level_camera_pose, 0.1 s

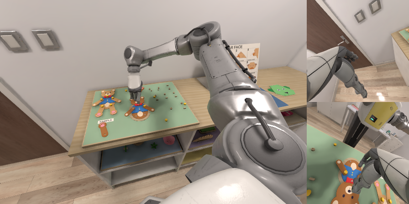R -78 415 482, 2 100 3, 2 3 -100, 25, tips 15 22 122, 17 79 123, 7 47 80, -11 43 71. L -594 165 121, 0 100 0, 58 0 -82, 104, tips 9 10 133, 25 -112 135, 6 -113 135, -11 -113 131. Base. Head -35 42. Camera 500, 0 67 74, 100 0 0
R480604371502600503502503400025t500500500i500500500m500500500r500500500 L352541280500600500558500418104t500500500i500500500m500500500r500500500 B500500500 E500500

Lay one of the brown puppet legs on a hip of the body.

R481604370501600501465501406025
